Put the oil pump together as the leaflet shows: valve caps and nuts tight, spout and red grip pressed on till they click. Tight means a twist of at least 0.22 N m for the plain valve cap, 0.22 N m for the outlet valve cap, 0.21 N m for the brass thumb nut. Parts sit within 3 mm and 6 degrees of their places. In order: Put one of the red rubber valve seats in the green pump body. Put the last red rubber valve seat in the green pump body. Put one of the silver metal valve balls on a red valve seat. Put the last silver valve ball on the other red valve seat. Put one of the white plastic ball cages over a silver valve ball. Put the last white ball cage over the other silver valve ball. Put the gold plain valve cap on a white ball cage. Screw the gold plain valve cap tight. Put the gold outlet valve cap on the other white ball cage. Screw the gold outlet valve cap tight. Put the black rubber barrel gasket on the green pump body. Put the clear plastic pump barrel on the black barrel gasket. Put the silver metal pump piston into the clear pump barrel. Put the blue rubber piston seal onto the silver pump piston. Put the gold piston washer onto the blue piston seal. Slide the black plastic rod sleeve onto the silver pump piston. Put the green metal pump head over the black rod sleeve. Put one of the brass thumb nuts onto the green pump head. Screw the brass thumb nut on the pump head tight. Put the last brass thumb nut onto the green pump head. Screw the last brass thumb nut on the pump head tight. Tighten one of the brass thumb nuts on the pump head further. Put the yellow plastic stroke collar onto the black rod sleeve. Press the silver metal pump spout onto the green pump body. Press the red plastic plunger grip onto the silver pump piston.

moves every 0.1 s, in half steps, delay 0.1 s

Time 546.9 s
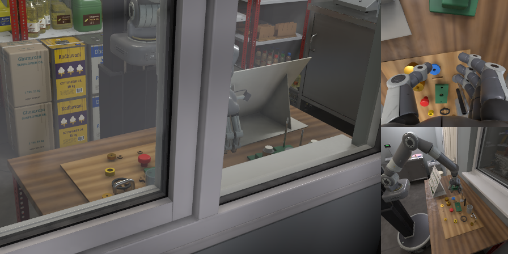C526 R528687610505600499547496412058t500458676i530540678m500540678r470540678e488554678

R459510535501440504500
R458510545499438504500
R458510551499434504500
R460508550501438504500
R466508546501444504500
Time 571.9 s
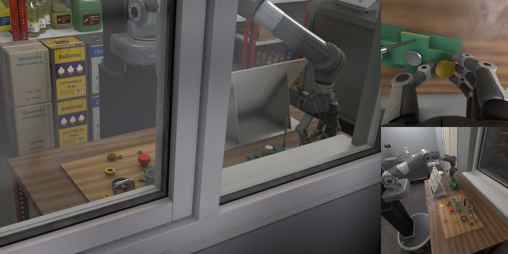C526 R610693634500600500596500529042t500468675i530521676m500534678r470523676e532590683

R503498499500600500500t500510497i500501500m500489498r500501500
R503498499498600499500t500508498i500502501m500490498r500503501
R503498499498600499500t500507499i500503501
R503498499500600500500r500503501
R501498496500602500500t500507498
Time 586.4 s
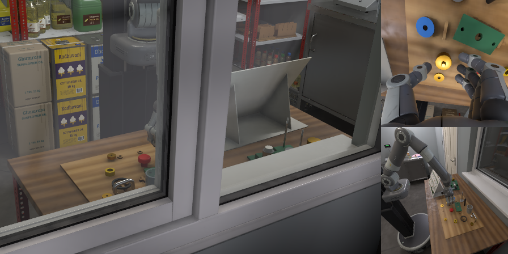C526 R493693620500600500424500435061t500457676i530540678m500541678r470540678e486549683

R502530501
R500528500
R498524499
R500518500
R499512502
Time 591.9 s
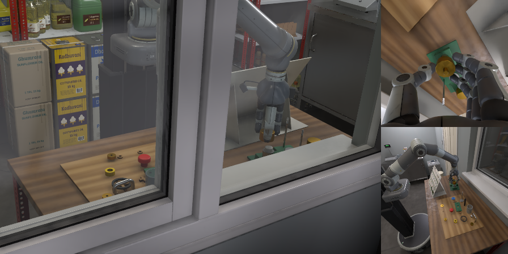C526 R570682619499600499508501600042t500469676i530526677m500534679r470526677e497568670

R509530499501486498500
R503520499
R497508501
hold
hold
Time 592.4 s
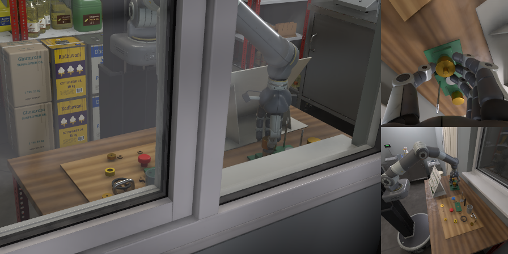C526 R571687619500600500502500600042t500469676i530526677m500534679r470526677e498572668

R501508498
R499516496
R501516496
R501510498
R497504501
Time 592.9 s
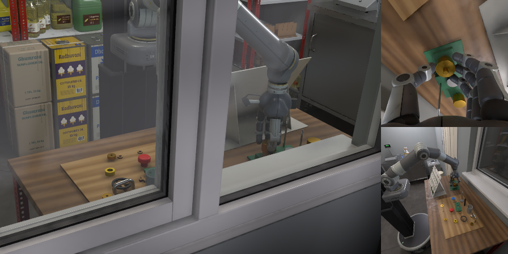C526 R571690619500600500502500600042t500469676i530526677m500534679r470526677e498573668

hold
R499500502
R501500503
R502500501
R503498499
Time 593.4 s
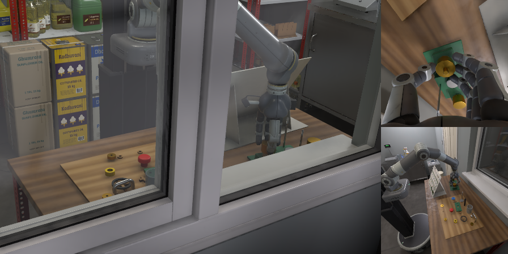C526 R571690619500600500502500600042t500469676i530526677m500534679r470526677e499574667

R501498498
R499500497
R498502499
R498504499
R499506502
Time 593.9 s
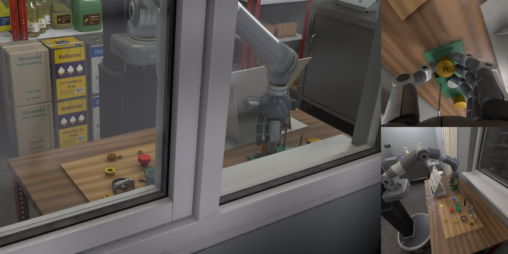C526 R571691619500600500502500600042t500469676i530526677m500534679r470526677e499574667

R500504500
R500502500
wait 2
R498502499499542502500
R498502499499584502500e512494508
R497502501500602500500
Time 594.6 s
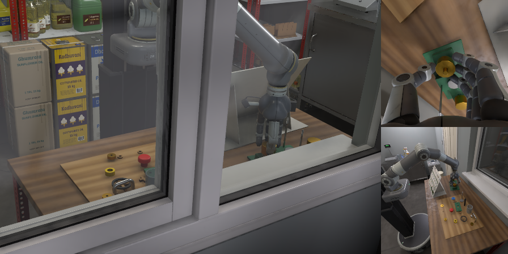C526 R571691619499600500524500597042t500469676i530526677m500534678r470526677e500574668

R497502501500604500500
R497502501500604500500
R499502502500606500500t500507499r500499500
R499502502500606500500
R499502502499604502500
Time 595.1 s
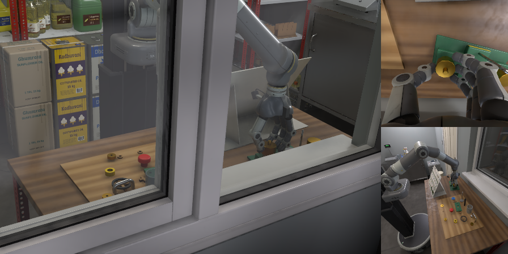C526 R570692619500600500595500532042t500468676i530526677m500534678r470526677e505571672

R499502502499604502500t500506498m500491498
R499502502500604500500r500501500
R499502502500604500500t500505499m500492499
R502502501500606500500i500501500
R502502501500606500500
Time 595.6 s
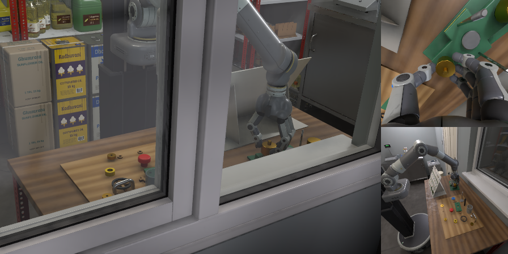C526 R570692620500600500578500437042t500468676i530526677m500534678r470526677e511569678

R502502501500604500500t500506498i500500501m500491498
R502502501500604500500
R502502501500604500500i500499500e522500518
R502502501500604500500
R502502501500604500500
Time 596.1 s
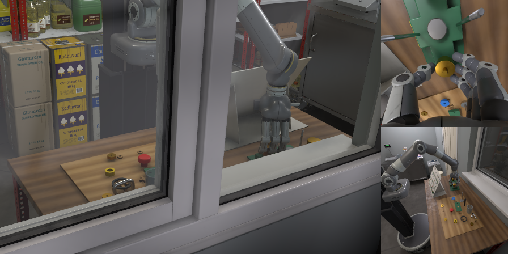C526 R571692620500600500498500400042t500468676i530526678m500533678r470526677e517568682

R502502501500604500500t500507499r500499500
R503502499500606500500t500508499
R501502498500606500500m500490499
R501502498500604500500t500507498m500491499
R501502498500604500500t500506498m500492499
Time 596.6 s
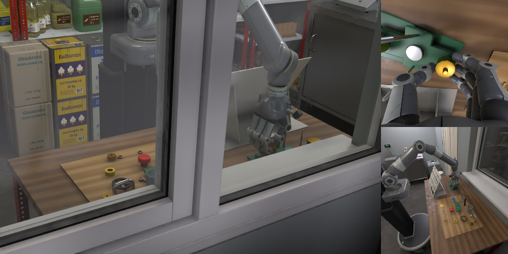C526 R571692620500600500410500457042t500468676i530526677m500534678r470525677e526570690

R499502497500604500500t500504499i500501500r500501500
R499502497500604500500m500493498
R499502497500604500500t500504499r500502500
R499502497500606500500i500501500m500493499r500501500e523514518
R499502497500600500500t500505499m500491499
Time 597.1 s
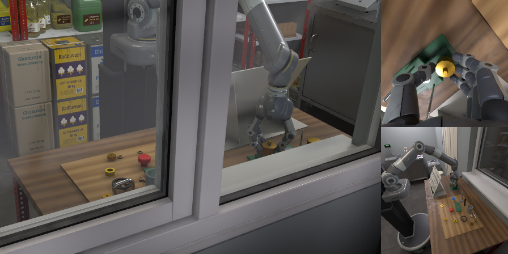C526 R571692619500600500416500553043t500468676i530526677m500534678r470527677e533573696

R498500499500564500500t500506499i500499500r500499500
R500500500t500507498
Rm500491498
Rt500506498m500492498
R500502500498500499500t500504499m500494499
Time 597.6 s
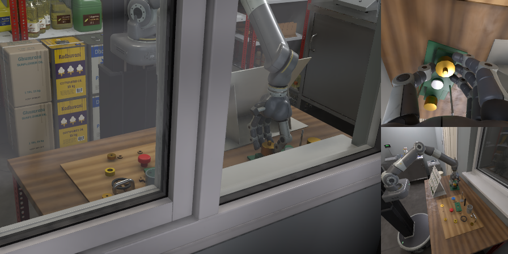C526 R571692619500600500442500582042t500468676i530526677m500534679r470526677e535575698

Rt500502500m500497500
Rt500499500i500501500m500501500r500501500
R500502500500498500500t500498500i500503500m500502500r500502500
R500502500500494500500t500497500i500504500m500503500r500504500
R498500499500460500500t500496500i500505500m500504500r500505500
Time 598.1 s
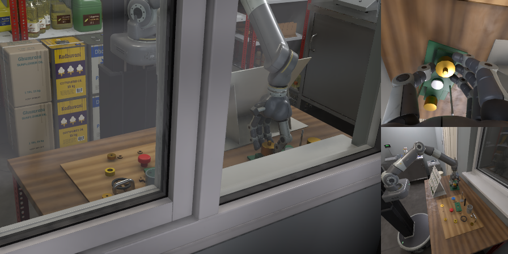C526 R571692619500600499441501581046t500467676i530527677m500536679r470527677e535575698

R498498499500418500500t500494500i500509501m500505500r500509501
R500498500500398500500m500501500
R499500502500396500500
R499500502502396501500i500503500r500503500
R499498502500396500500
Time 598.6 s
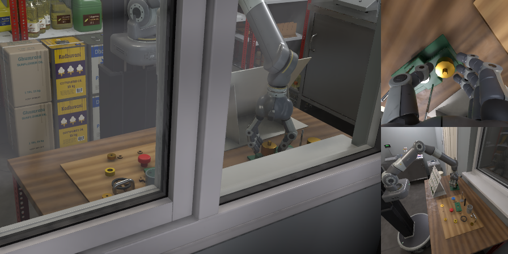C526 R571692619500600500401500513054t500461676i530536678m500539679r470536678e528571692

R500498500500396500500
R499498502500396500500
R500500500500396500500m500499499
R498500499500396500500
R498500499500396500500
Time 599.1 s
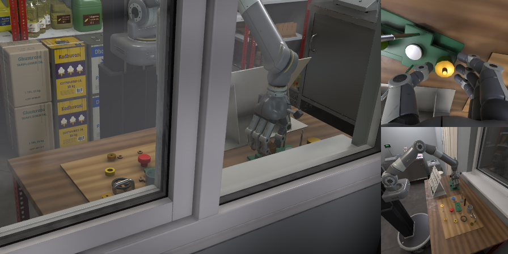C526 R571692619500600499436500423054t500460676i530537678m500538678r470537678e521569686

R500500500502396501500
R500500500502396501500
R500500500500394500500
R499500502500396500500
R499500502500396500500e470504475
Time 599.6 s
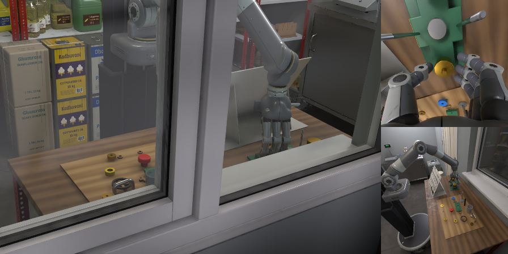C526 R571692619500600500532500405053t500460676i530537678m500537678r470537678e514569680

R500500500500396500500
R499500497500396500500
R500500500500396500500
R500500500500396500500
R498500499500396500500
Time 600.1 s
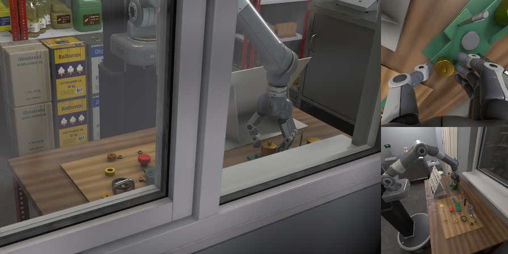C526 R571692619500600500597500476053t500460676i530537678m500537678r470537678e507570674

R500500500499396502500
R500500500499396502500
R500500500500396500500
R500500500502396501500
R500500500500396500500
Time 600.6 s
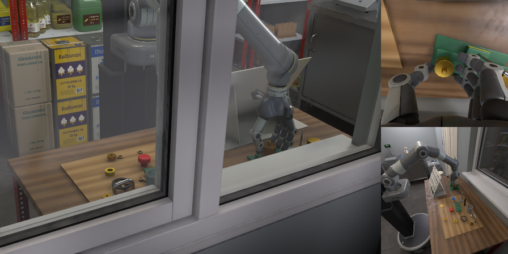C526 R571692619500600500579500562053t500460676i530537678m500537678r470537678e503572670

R500500500500398500500
R499500502500402500500
R498500499500434500500
hold
hold
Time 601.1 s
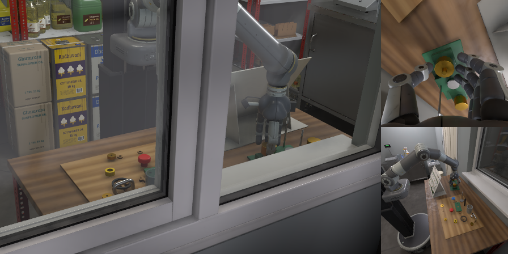C526 R571692619500600500502500600053t500460676i530537678m500537678r470537678e498575667

R502500501500500500500
R500500500
Rt500503500i500497500m500498500r500497500
Rt500506500i500495500m500496500r500495500
R500500500500502500500i500495500r500495500
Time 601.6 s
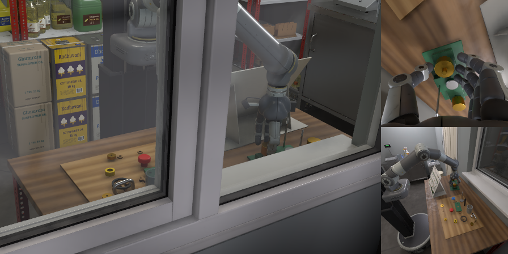C526 R571692619500600500501500600050t500462676i530535678m500536678r470535678e499575667

Rt500506500i500495500m500496500r500495500
R500500500500504500500t500501500i500495500m500496500r500495500
R500500500500536500500t500503499i500499500m500499500r500499500
R500500500500576500500t500509497i500498499m500496499r500498499
R500500500500594500500t500515495i500495498m500494498r500496498e511492510
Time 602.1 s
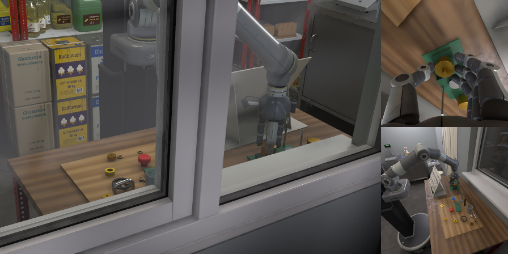C526 R571692619500600500531500595045t500466676i530530678m500534678r470530678e500574668

R501500503500598500500t500516495i500494498m500492498r500494498
R501498503500602500500i500494499m500490498r500495499
R503498503500604500500m500489498r500496500
R503498503500604500500m500488498
R504498501500604500500t500514497
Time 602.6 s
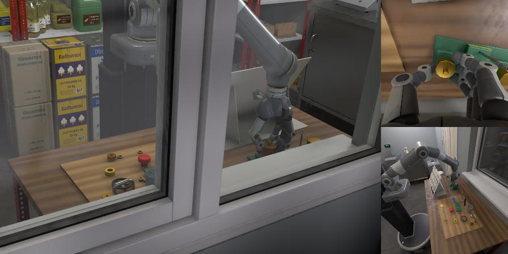C526 R570692619500600500596500528043t500469675i530523676m500535678r470524676e505572672

R504498501500604500500
R504498501498604499500t500513497
R504498499498606499500t500512497m500489498r500501500
R504498499500606500500t500510497i500501500m500491498
R505498497500604500500t500509498i500502501m500492499r500502501e522498516
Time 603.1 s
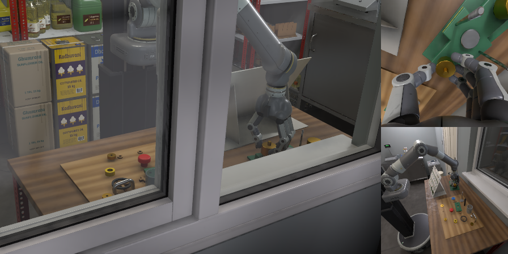C526 R570692620500600500575500433043t500469676i530523676m500535678r470524676e511569677

R503498497500604500500t500508498m500491499
R503498497500606500500
R503500497500606500500t500508498i500501500r500501500
R501500496500604500500t500507498i500502500m500492498r500501500
R499500496500604500500r500502500
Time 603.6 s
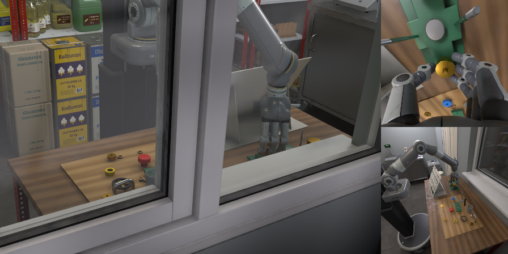C526 R571692620500600500484500401043t500468676i530525677m500534678r470525677e518569683

R499500497499604502500
R499500497499606502500t500509498
R499500497498606499500t500510498i500499500r500499500
R498500499498604499500t500512497i500498499m500491498r500498499
R496500499500604500500
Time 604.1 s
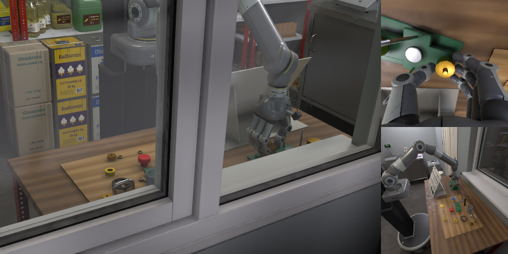C526 R571692620500600500408500461043t500468676i530526677m500534678r470526677e525570689

R496500499500604500500t500511497i500499500
R496500499500604500500t500510497e523510520
R496500501500606500500
R496500501500604500500
R497500501502602501500
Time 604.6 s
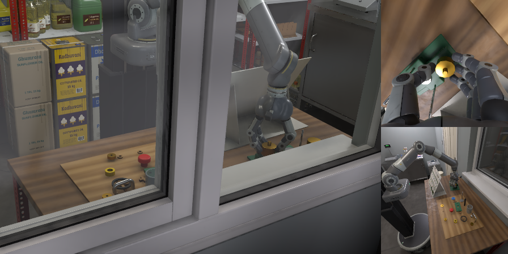C526 R571692619500600500418501557043t500468676i530525677m500534678r470525676e532573695

R497500501502576501500t500509498r500501501
R497500501500534500500
hold
hold
Rt500506499m500494499
Rt500502500m500498500
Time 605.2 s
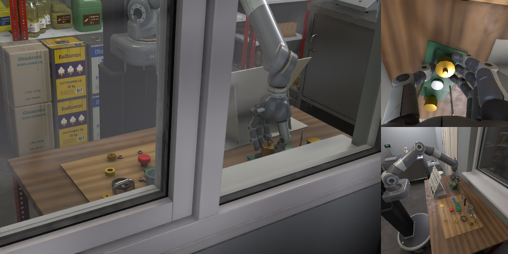C526 R571692619500600500442500582044t500467676i530525677m500534678r470526677e535575698

Rt500499500i500501500m500501500r500501500
R499500502500490500500t500498500i500503500m500502500r500503500
R499500502499454502500t500497500i500504500m500504500r500504500
R499500502499416502500t500496499i500506500m500505500r500506500
R500498500500398500500t500494500i500509501r500508501
R498500499500394500500t500496500i500508501m500500499
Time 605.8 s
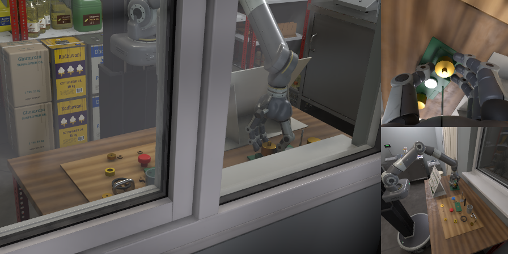C526 R571692619500600500413500549052t500463676i530530677m500539678r470531677e531572695

R500500500500394500500t500498500m500498500r500505501
R500500500502396501500i500503500m500498500r500503500
R500498500502396501500
R500498500500396500500i500501500e467490472
R500498500500396500500
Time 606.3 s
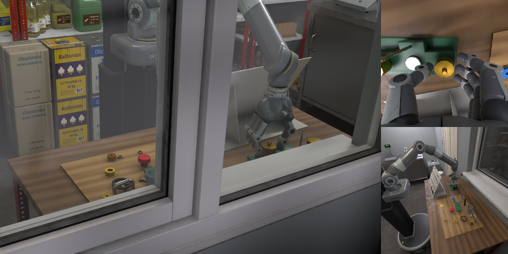C526 R571692619499600500412499452054t500461676i530537678m500538678r470537678e524570688

R500500500500396500500
R500502500502396501500
R499500502502396501500
R498500499501396498500
R498500499501396498500
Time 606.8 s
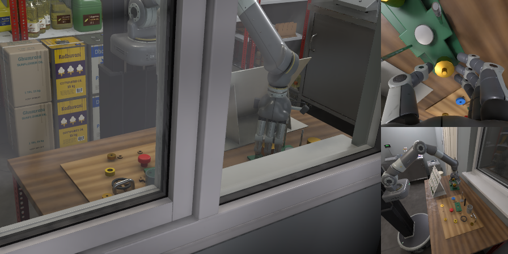C526 R571692619500600500494500400054t500460676i530537678m500537678r470538678e516569681

R500500500500396500500
R500500500499396502500
R500500500500396500500
R500500500502396501500
R498500499502396501500
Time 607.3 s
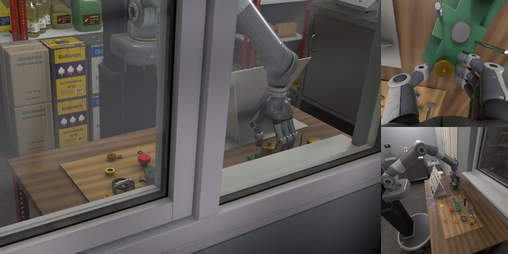C526 R571692619500600500581500442054t500460676i530537678m500537678r470538678e510570676

R500500500500396500500
R500500500500396500500
R499500502500396500500
R500500500500396500500
R500500500500396500500
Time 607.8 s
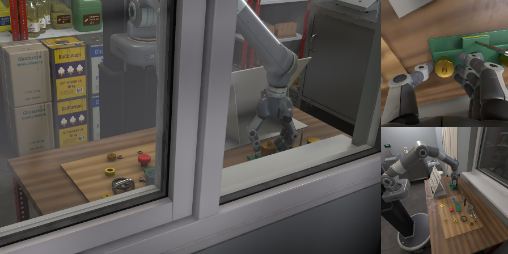C526 R571692619500600500593500537054t500460676i530537678m500537678r470538678e504572671

R500500500500396500500
R500500500500396500500
R500500500500398500500
R500500500500406500500
R500500500500440500500
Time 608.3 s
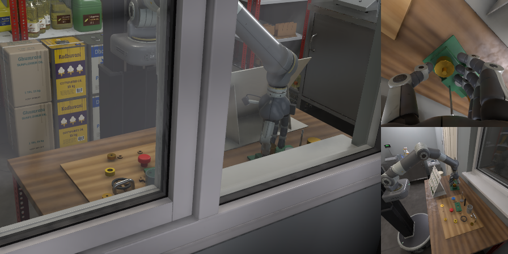C526 R571692619500600500528500596054t500460676i530537678m500537678r470538678e500574668

R500500500500478500500
hold
hold
Rt500504500i500497500m500497500r500496500
Rt500506500i500495500m500495500r500495500
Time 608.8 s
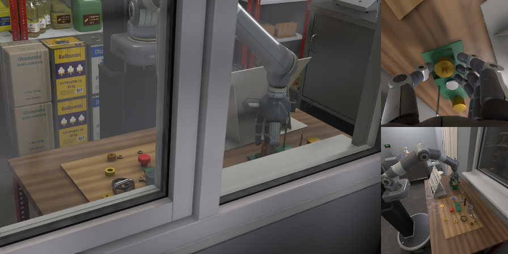C526 R571692619500600500501500600053t500461676i530537678m500537678r470537678e499575667

R500498500500502500500m500495500r500495500
R500498500500508500500t500506500i500495500m500495500r500495500e497502497
R500500500500544500500t500501500i500496500m500499500r500495500
R500500500500582500500t500504499i500499500m500498500r500499500
R499500502500596500500t500510497i500498499m500495499r500497499
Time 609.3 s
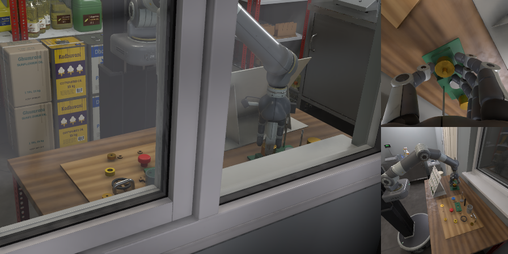C526 R571692619500600500534500594044t500466676i530530678m500533678r470530678e500575667

R500500500500600500500t500515495i500495499m500492498r500495498
R500500500500602500500t500516495m500491498
R501498503500604500500t500516496i500494499m500489498r500494499
R503498503500604500500t500514496
R504498501500604500500t500513497i500498500r500498500
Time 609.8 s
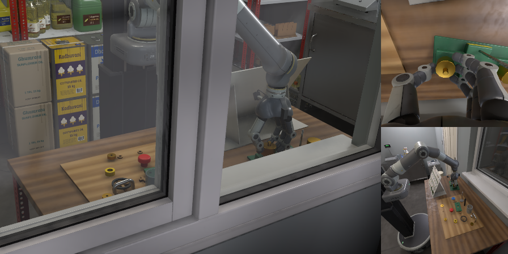C526 R570693619500600500597500524042t500469675i530524676m500534678r470523676e505572672

R504498501500604500500t500511497i500501500m500490498r500501500
R504498501499606502500t500509498m500491499r500502501
R504498499499606502500t500508498i500503501m500492499r500503501e522494518
R504498499498604499500t500507498m500492498
R503498499498604499500t500507498r500502500
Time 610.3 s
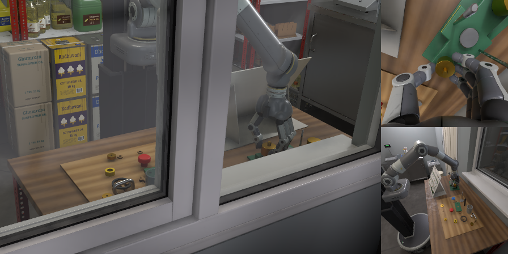C526 R571693620500600500572500430042t500468676i530526677m500533679r470525677e511569677

R503498499500604500500t500507498i500501500
R503500499500604500500i500501500
R501498498500604500500t500508498
R501498498500606500500t500509498
R501500498500606500500i500499500m500492499r500499500
